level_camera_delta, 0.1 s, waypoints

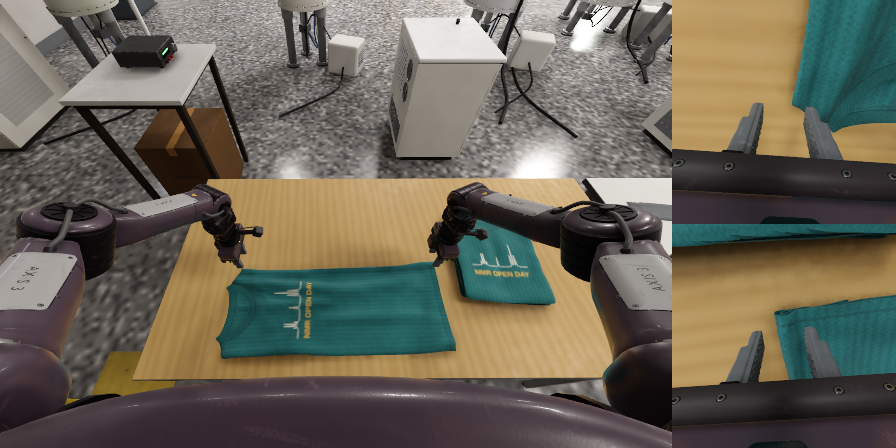R 321 765 412, 0 100 0, 0 0 -100, 40. L -307 768 409, -1 100 0, 1 0 -100, 40. Base. Head 0 54. Camera 831, 0 82 58, 100 0 0

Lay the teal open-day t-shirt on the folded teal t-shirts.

R500464480500500500510 L501463481500500500509 B500500500 E503500
